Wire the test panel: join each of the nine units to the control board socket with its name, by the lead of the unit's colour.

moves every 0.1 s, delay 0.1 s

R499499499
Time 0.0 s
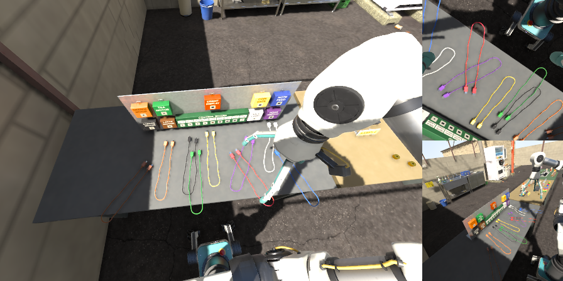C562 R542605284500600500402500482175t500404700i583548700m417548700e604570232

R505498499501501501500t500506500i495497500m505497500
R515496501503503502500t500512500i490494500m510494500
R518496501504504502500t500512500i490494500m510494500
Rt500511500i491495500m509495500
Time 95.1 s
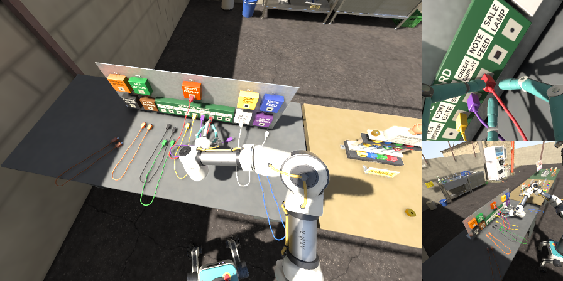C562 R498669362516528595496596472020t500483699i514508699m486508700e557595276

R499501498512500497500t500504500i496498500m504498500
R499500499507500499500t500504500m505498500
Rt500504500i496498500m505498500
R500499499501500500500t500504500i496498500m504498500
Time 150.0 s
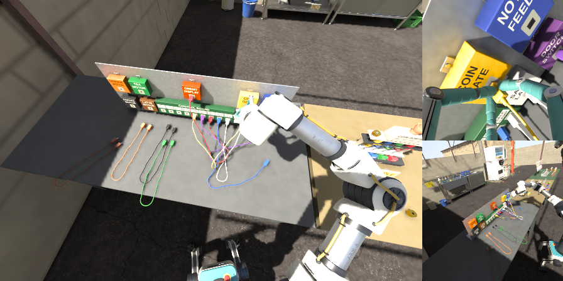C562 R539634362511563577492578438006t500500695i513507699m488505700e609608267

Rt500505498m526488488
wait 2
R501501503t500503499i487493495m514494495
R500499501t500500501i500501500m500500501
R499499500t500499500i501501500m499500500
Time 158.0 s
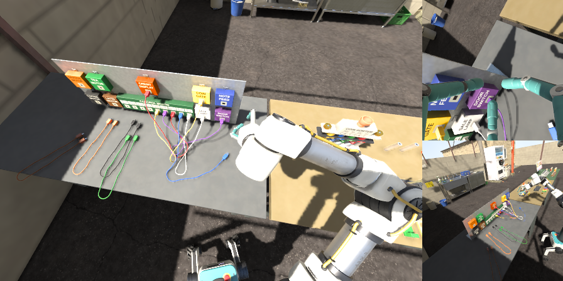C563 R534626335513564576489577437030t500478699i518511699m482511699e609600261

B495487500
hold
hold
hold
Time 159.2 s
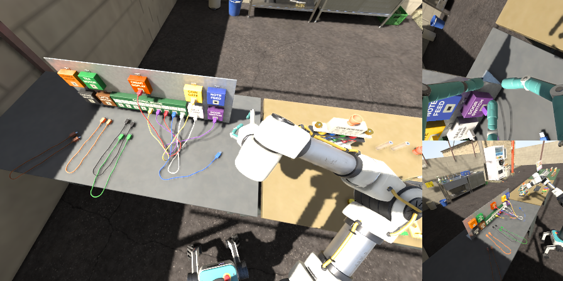C562 R535626335514564576489577437030t500478699i518511699m482511699e609600261

R487512493499504500500
R482518491499507500500
R473528487499510501500
R465538483498513501500
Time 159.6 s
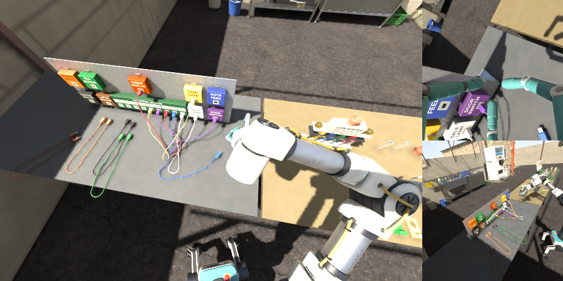C562 R530632332518565574484576437030t500478699i518511699m482511699e603599265

R458545479498515501500e448497526
R455548478497516501500e439491522
R454549477497517501500e435486516
R456550478497517501500e433487512
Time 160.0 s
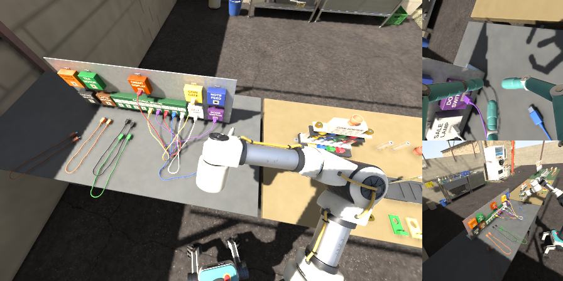C562 R517648325530567568472574439030t500478699i518511699m482511699e584595272

R463552482498516501500e438491509
R472553487498515501500e449501510
R484549493498513502500e463508510
R493544498498511502500e473509508
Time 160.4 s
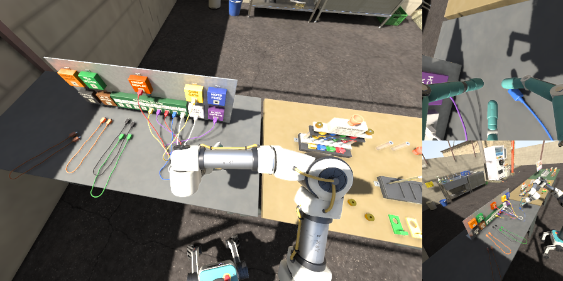C562 R508666320541569560461572443030t500478699i518511699m482511699e565594275

R498534501498508502500e483507505
R500525501499506501500
R500514500
hold
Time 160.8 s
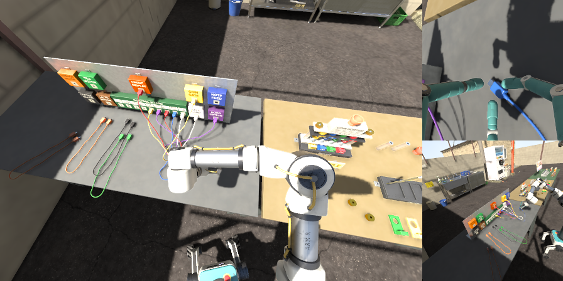C563 R508675319545570555455571446030t500478699i518511699m482511699e560595275

hold
hold
hold
hold
hold
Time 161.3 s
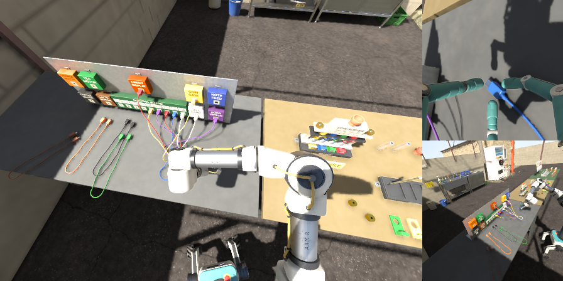C562 R508676319545571555455571446030t500478699i518511699m482511699e560595276

R500502504
R501506509
R502511512499500500500
R502514510
R502514506
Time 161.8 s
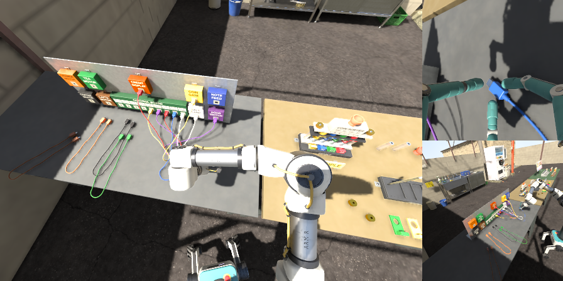C562 R509678322545571554455570445030t500478699i518511699m482511699e560597277

R501512502
hold
R499502499
hold
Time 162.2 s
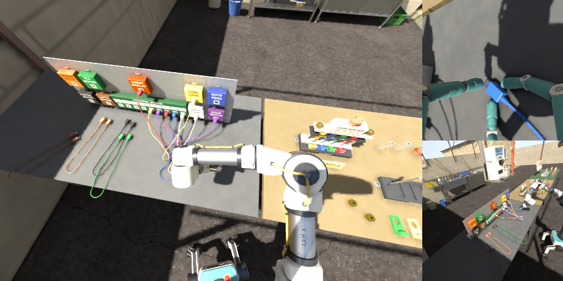C562 R509682323545571554455570445029t500478699i518509699m482509699e560599278

Ri501502501m500502501
hold
Ri501503501
Rt500505500i496500500m504500500
Ri496499500m504499500
Rt500505500i496499500
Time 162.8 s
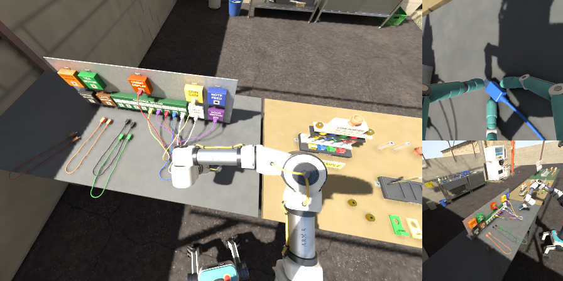C562 R509682324545571554455570445022t500482699i516507699m485507699e560599278

Rt500505500i496499500m504499500
Rm504499501
Rt500505500i500502500m500502500
Rt500505500m499502500
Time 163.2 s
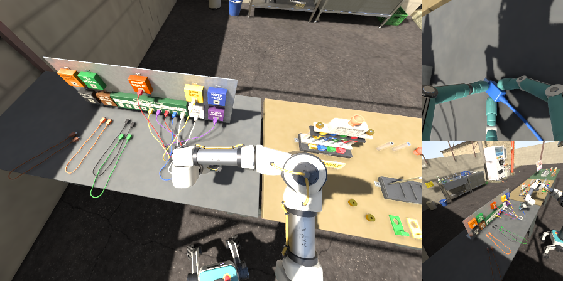C562 R509682323545571554455570445016t500488699i514507699m486506700e560599278

Rt500505500
Rt500502499i496499499m504499499
Rt500505497i490495497m511495497
hold
Rt500506498i490495497m511495497
Rt500507498i488495496m512495496
Ri487495496m513495496
Rt500508498i485494495m515494495
Rt500509497i484493494m516493494
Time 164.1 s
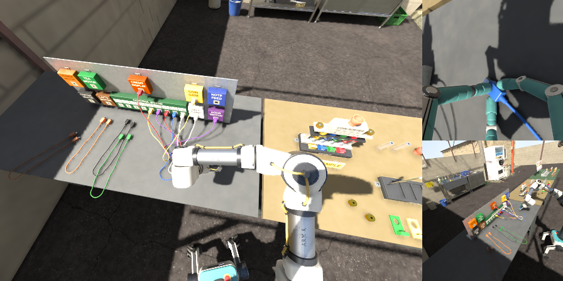C562 R509682323545571554455570445012t500492698i514506699m487505699e560599278

R499494499t500510496i482493493m518493493
R499485499t500511496i481492493m519492492
R500471499501497499500i479491492m521491491
R500457499502492499500t500510497i477490491m523490491
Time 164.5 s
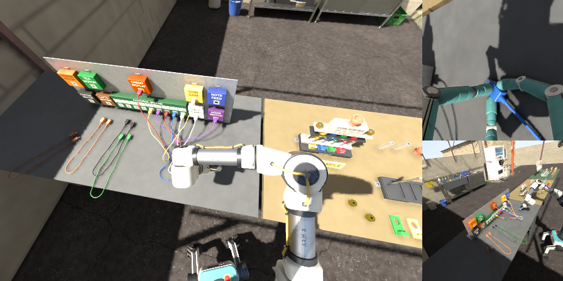C563 R509680323545571554455570445009t500495697i513506699m488505699e561597277

R500446502503487498500t500510496i476490490m524490490
R499440510504484498500e525474481
R496439522504482498500e525479483
R494443533504481498500i475490490m525490490e524485486
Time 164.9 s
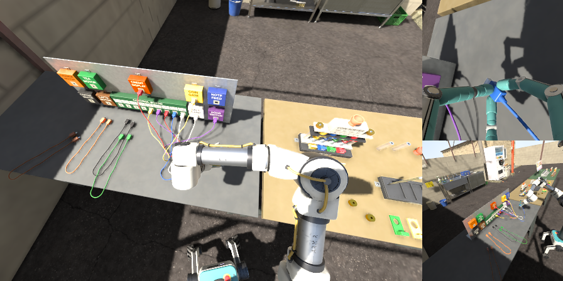C562 R509663326538568563465573441009t500495697i513506699m488505699e568589271

R493447541504481498500e521491490
R492450546505481498500
R493452546505481498500t500509497i475491489m525491489
R494457544505482498500
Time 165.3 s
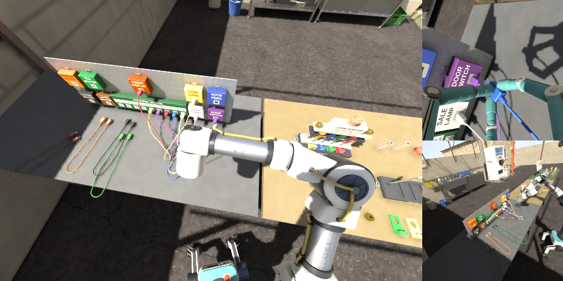C562 R505646341524565572479576438009t500495697i513506699m488505699e575587269

R496466541504486499500
R498476538
R500485532t500508497i475491490m526492489
R501492527
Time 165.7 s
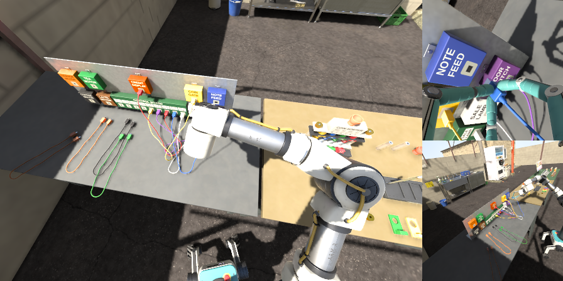C562 R503635355514562577489578439009t500495697i513506699m488505699e577588269

R502496518
R501498509i475492490m526492489
hold
hold
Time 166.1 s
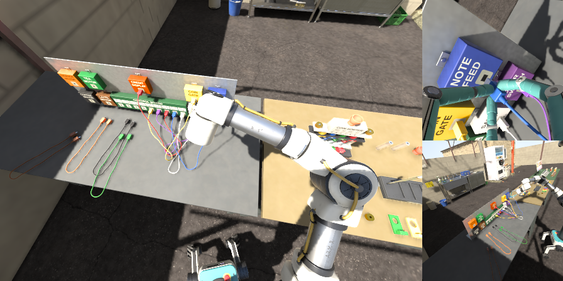C563 R504634362514562577489579439009t500495697i513506699m488506699e576589270

hold
Rt500507498i474493490m526493489
hold
R499499500499498500500
R500499502497496500500
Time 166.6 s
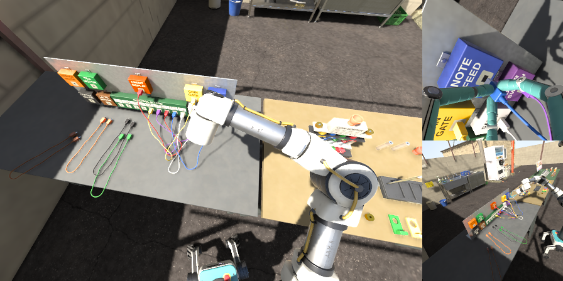C562 R504634362514562578489579439009t500496697i513507699m488506699e576590270

R501500504497495500500t500506498
R501499505
R500499505499498500500
R499498504m527493489
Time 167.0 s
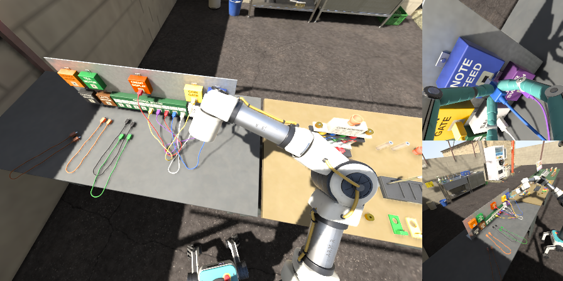C563 R504634363510564576492577437009t500495697i513507699m488506699e578591271

R500499504t500505499
R501499505m527494489
R501499505
R501499506i473493489
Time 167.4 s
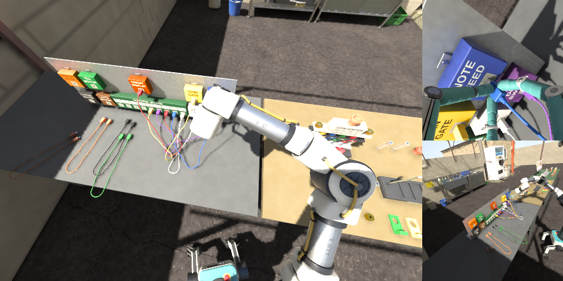C562 R504634365510564576493577436009t500496698i513507699m488507699e578592271

R501500506
R502500507i473493489
R502500507t500503499
R503500508
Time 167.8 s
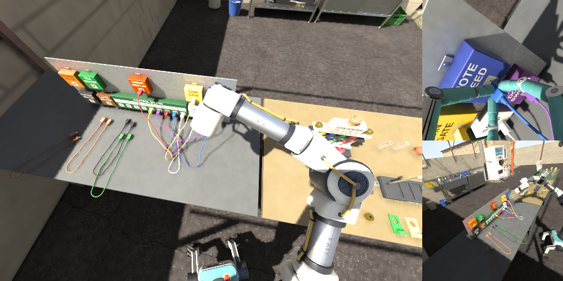C562 R505634367510564576493577436009t500497697i513509699m488508699e578592272

R503501508
hold
R502500506m528491488
R502500506
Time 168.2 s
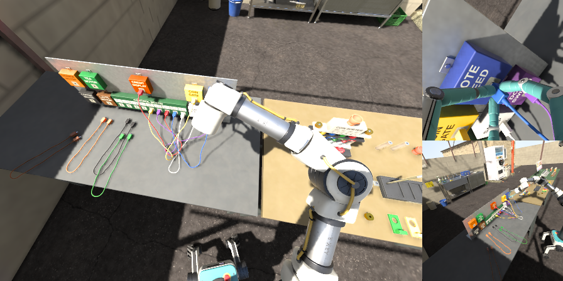C562 R505634368510565576493576436009t500498697i513510699m488510699e578593273

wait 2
R501500503i486495495m514495495
R500500501t500499500i500500501m500500501
R499499500i501500500m499500500
R499499499t500498500i501500500m499500500e498498499
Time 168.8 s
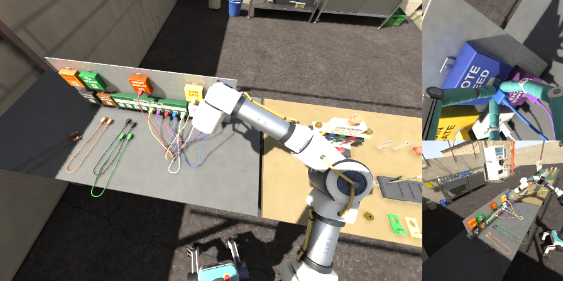C562 R505634368510564576493576436012t500498696i514511699m486511699e578593273

Rt500497500i501501499m499501499
R498499496501500500500t500496501i502502500m499502500
R497502492506501499500t500485502i507503500m493503500
R497505487512501498500t500485502
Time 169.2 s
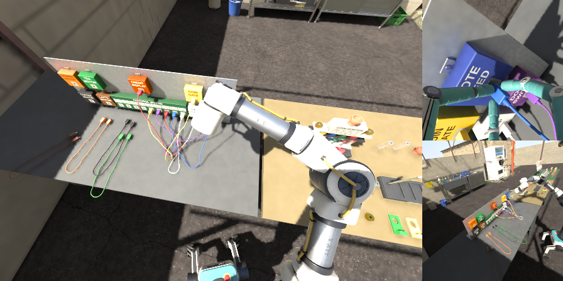C562 R505634367510564576492577436017t500494697i516512699m485512699e577591271

R496507482517502497500t500488502i504500501m496500501
R496508480518502497500i500498500m501498500
R496509481518502498500t500498501i498497500
R496508483516502498500i497498500m502498500
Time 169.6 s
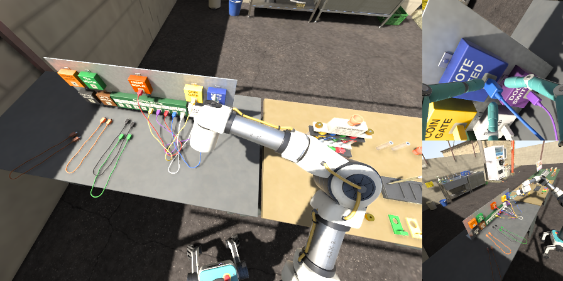C562 R504636363513549586494587452033t500480699i521513699m480512700e578589269

R497505488511501499500
hold
hold
hold
